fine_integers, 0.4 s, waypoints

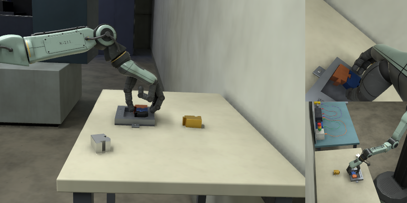R 727 83 902, 3 0 -100, 97 -23 3, 50, tips 19 20 149, 31 90 150, 8 90 150, -13 49 71. Camera 444 -908 1195, 29 92 -26, 96 -29 5
72692,8254,90178,24501,19366,310,5037,1911,2048,14876,3092,8998,15022,822,8991,15028,-1334,4930,7121

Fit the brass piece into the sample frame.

72668,8241,90160,24502,19368,301,7604,1945,842,14865,3091,10394,15022,817,10346,14993,-1336,4849,7929
